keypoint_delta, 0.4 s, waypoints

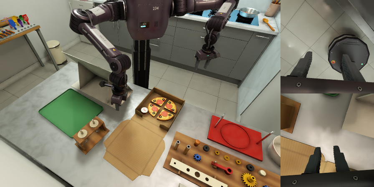R -120 655 510, -10 99 -2, 18 4 98, 24. L 411 598 801, 0 100 0, -98 0 -20, 60. Base. Camera 750, 0 73 68, 100 0 0

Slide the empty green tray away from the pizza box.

R389504540507502508531500500 L499500500501500501501500501 B500500500
